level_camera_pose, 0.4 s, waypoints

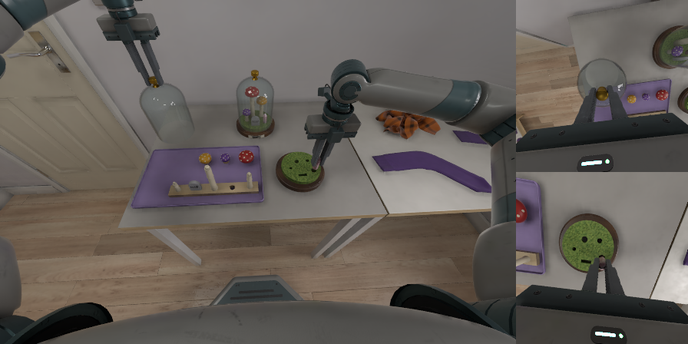R 196 449 391, 0 100 0, 100 0 6, 14. L -342 288 600, 0 100 -1, 100 0 5, 27. Base. Head -3 52. Camera 536, 0 79 61, 100 0 0
R549612348500600500600500506014 L415572400500600499600500505027 B500500500 E500500

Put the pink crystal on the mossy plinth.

R549613348500600500600500506000 L415572400501600499600499505000
